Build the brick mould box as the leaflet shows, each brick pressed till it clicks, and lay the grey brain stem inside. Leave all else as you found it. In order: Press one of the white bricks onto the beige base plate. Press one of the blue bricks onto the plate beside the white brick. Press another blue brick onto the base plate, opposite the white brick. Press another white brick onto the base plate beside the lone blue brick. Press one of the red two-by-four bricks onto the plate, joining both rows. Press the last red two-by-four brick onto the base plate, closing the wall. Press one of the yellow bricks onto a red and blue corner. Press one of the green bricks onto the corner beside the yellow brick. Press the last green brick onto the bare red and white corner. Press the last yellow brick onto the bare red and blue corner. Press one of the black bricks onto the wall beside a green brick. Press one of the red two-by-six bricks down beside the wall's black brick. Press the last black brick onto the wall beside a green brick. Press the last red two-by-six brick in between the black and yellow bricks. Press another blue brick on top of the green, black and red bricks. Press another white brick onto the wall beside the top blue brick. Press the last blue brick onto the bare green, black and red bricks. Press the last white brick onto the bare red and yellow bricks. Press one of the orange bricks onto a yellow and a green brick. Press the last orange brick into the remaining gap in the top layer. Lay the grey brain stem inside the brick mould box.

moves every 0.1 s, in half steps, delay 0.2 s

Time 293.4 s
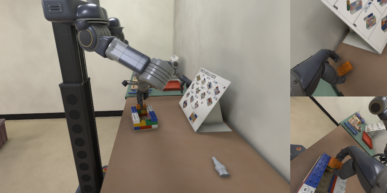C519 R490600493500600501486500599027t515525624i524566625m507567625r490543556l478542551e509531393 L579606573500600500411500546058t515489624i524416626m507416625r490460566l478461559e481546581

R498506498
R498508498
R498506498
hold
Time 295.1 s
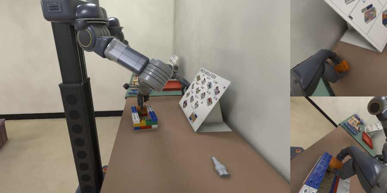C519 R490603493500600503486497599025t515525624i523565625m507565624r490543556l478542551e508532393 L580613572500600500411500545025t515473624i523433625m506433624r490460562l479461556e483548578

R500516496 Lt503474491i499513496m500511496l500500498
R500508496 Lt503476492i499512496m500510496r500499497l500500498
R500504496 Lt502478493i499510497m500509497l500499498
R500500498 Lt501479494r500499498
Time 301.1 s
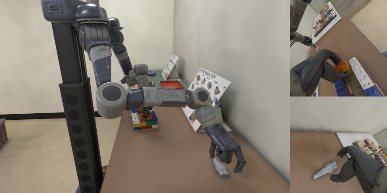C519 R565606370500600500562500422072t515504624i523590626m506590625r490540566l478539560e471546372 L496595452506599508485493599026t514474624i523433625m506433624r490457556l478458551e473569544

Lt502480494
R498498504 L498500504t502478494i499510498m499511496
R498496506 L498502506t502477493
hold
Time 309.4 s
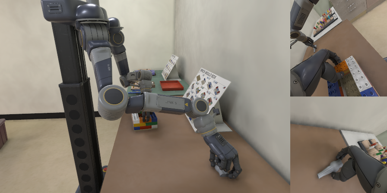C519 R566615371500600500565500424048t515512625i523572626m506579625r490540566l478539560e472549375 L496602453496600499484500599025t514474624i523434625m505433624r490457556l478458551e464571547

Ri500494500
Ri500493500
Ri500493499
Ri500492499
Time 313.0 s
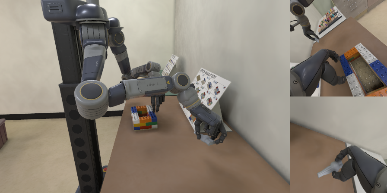C519 R553592389502600498594498466040t514515624i524560625m506577625r490543556l478542550e456543365 L515593475498600499484500599059t515490624i524417625m507416625r490459564l478461559e469566558

R465498546500460498500 L561494572502500498500
R465498546500462498500t501518497i499493498e481474483 L546496553r500501501
R465498548500462500500t501515498i499494499 L526498534
R465498548500462500500t501516497i499494498 L511498515
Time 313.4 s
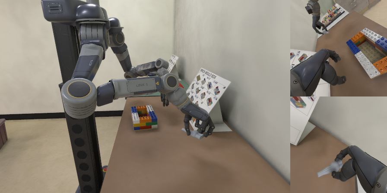C519 R546592400504600498600496495040t515514624i524561625m506578625r490543556l478542550e449539362 L529592490499600500484500599059t515490624i524417625m507416625r490459565l478461559e472562565

R465500546500462498500t501515498i499494498 L502498504500500498500
R465500546500462498500t501517498
R465498546500462498500t501516498 L496500500
R465498548500462498500
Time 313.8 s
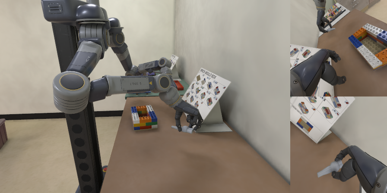C519 R540592409505600499598495521040t515514624i524561625m506577625r490543556l478542550e447533359 L530591492500600500484500599059t515490624i524417625m507416625r490460566l478461559e473562566

R467500548500462498500t501517497
R467500548502462500500t501516498
R465498546502462500500e533446482
R465498546500462498500e539446485
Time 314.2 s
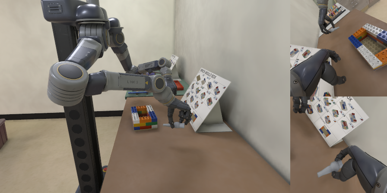C519 R533592419507600500587494548040t515514624i524561625m506577625r490543556l478542550e450525355 L530592492500600500484500599059t515490624i524417625m507416625r490460566l478461559e473562566

R465498548500462498500e546452491
R465498548502462498500e552450495
R465500546502462498500e558448498
R465500546502460498500e569446506
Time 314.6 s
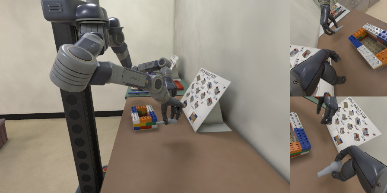C519 R524592431508600503567492574040t515514624i524561625m506577625r490543556l478542550e459514353 L530592492500600500484500599059t515490624i524417625m507416625r490460566l478461559e472562566

R467498548502462500500e575446511
R467498546500462500500e559472514
R465500546500462498500e533508512
R463500548502462498500e519528509
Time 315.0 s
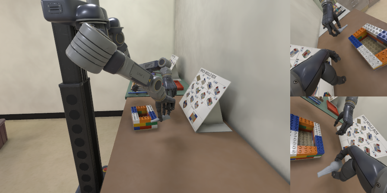C519 R518592439507600506546491588040t515514624i524561625m506577625r490543556l478542550e472504354 L530592492500600500484500599059t515490624i524417625m507416625r490460566l478461559e472561566

R463498548502460500500e521532511
R465498548502460500500e529530516
R467500548502462498500e533526518
R467500548502462498500e537524522
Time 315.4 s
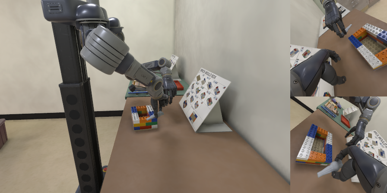C519 R511592450506599509518490598040t515514624i524561625m506577625r490543556l478542550e477510357 L530592492500600500484500599059t515490624i524417625m507416625r490460566l478461559e472562566

R467498546502462500500e540524525
R467498546502462500500
R467498546502462500500
R467500546502462500500
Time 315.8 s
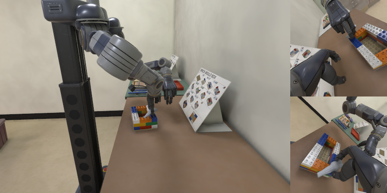C519 R504592460504599512489489599040t515514624i524561625m506577625r490543556l478542550e486515362 L530592492500600500484500599059t515490624i524417625m507416625r490460566l478461559e472562566

R467500546502462500500
R467500544502464500500e547518543
R471500540502468500500
R478500527502478500500
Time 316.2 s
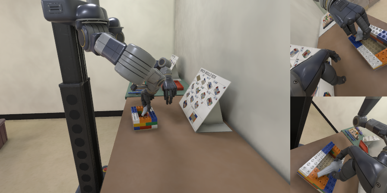C519 R496592472500599514458487590040t515514624i524561625m506577625r490543556l478542550e496520371 L530592492500600500484500599059t515490624i524417625m507416625r490460566l478461559e472562566

R487502517500488500500
R494502506500494500500
hold
R498500500
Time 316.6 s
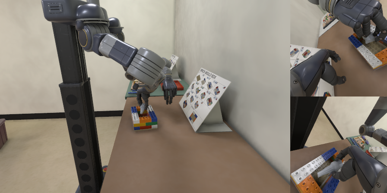C519 R493592476498599514447487584040t515514624i524561625m506577625r490543556l478542550e500522376 L530592492500600500484500599059t515490624i524417625m507416625r490460566l478461559e472562566

hold
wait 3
L498498498
hold
hold
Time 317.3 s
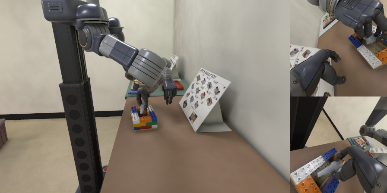C519 R493592476498599515448486584040t515514624i524561625m506577625r490543556l478542550e500522376 L530592492500600500484500599059t515490624i524417625m507416625r490460566l478461559e472562566

hold
R498508498
R498518496
R500534498
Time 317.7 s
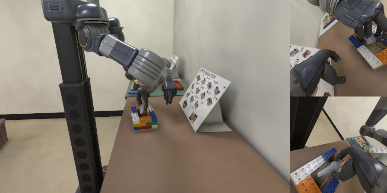C519 R493593476498599515448486584040t515514624i524561625m506577625r490543556l478542550e500523376 L530591492500600500484500599059t515490624i524417625m507416625r490460566l478461559e473562566

R500548500e497526510
R498554500e497528512
R498550500
R498536500
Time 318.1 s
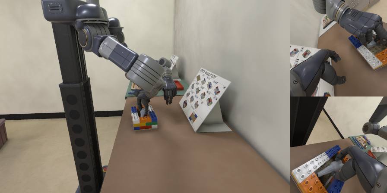C519 R493603475498599515448486584040t515514624i524561625m506577625r490543556l478542550e499528377 L530592492500600500484500599059t515490624i524417625m507416625r490460566l478461559e473562566

R498522500i499495499
R498512500
R498506500
R498502500
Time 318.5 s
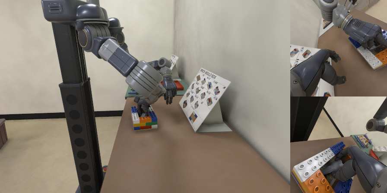C519 R493609475498599515448486584040t515514624i524561626m506578625r490543556l478542550e497532378 L530591492500600500484500599059t515490624i524417625m507416625r490460566l478461559e473562566

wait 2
Rt501508499i499497499m500495499
Rt499500500i500499500m500499500
Rt500498500i500502500m500502500
Rt500498500i500503500m500503500
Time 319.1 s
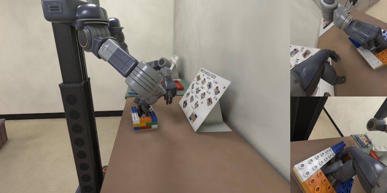C519 R493609476498599515448486584041t515513624i524561626m506578626r490543556l478542550e497532379 L530591492500600500484500599059t515490624i524417625m507416625r490460566l478461559e473562566

Rt500497500i500505500m500504500
Rt500499500i500510500m500502500r500498504l500499503
Rt500503500i500514500m500498500r500499503
Rt501505500m500496500r500498507l501498506
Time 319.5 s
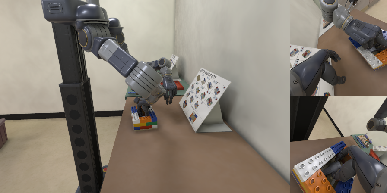C519 R493609476498599515448486584048t514511625i524566626m506581626r490543556l478541551e497532379 L530591492500600500484500599059t515490624i524417625m507416625r490460566l478461559e473562566

Rr500500504l501499503
R498498500r500500504
Rt500501500r500500502l500500502
R498496500r500500502
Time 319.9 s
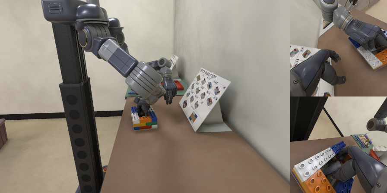C519 R493609475498599515448486584048t515515625i524577626m506578626r490541562l479540556e497532378 L530591492500600500484500599059t515490624i524417625m507416625r490460566l478461559e473562566

R498492500
R498484500r500499501l500500502
R498472500r500499501
R498458500e510472493
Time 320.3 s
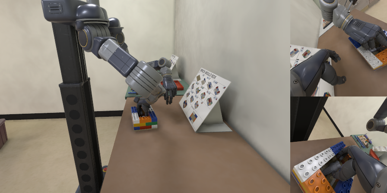C519 R493607476498599515448486584047t515515625i524578626m506578626r490541564l478540558e497531378 L530591492500600500484500599059t515490624i524417625m507416625r490460566l478461559e473562566

R498450500r500499501l501500501e511466491
R498448500
R489444489r500500501
R474434472
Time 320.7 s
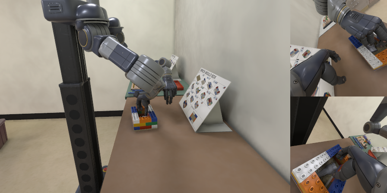C519 R493597475498599515448486584047t515515625i524578626m506578626r490540566l479539560e499525376 L530592492500600500484500599059t515490624i524417625m507416625r490460566l478461559e473562566

R461428454e467446450
R452428445e454440447
R457442451
R470460468
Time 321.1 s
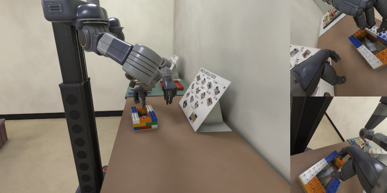C519 R487584468498599515448487584047t515515625i524578626m506578626r490540566l479539560e492513366 L530591492500600500484500599059t515490624i524417625m507416625r490460566l478461559e473562566

R483478483
L500500502
hold
hold
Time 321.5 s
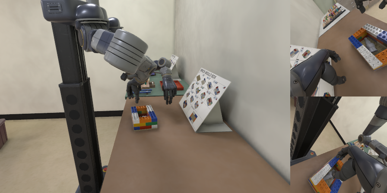C519 R482576462498599515448486584047t515515625i524578626m506578626r490540566l479540560e486509361 L530591492500600500484500599059t515490624i524417625m507416625r490460566l478461559e473561566

hold
hold
hold
hold
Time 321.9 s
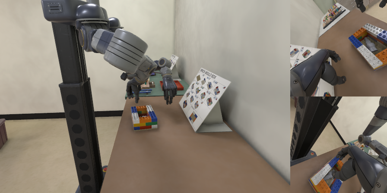C519 R482577462498599515448486584047t515515625i524578626m506578626r490540566l479540560e486509361 L530591492500600500484500599059t515490624i524417625m507416625r490460566l478461559e473561566

hold
R498498500
hold
hold
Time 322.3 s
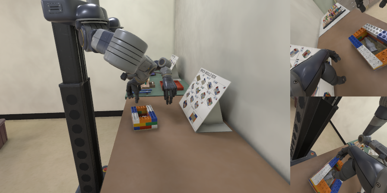C519 R482577462498599515448486584047t515515625i524578626m506578626r490540566l479540560e486509361 L530592492500600500484500599059t515490624i524417625m507416625r490460566l478461559e473561566

R498500500
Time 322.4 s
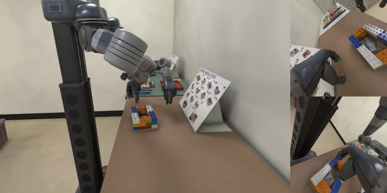C519 R482576462498599515448486584047t515515625i524578626m506578626r490540566l479540560e486509361 L530592492500600500484500599059t515490624i524417625m507416625r490460566l478461559e473561566

done
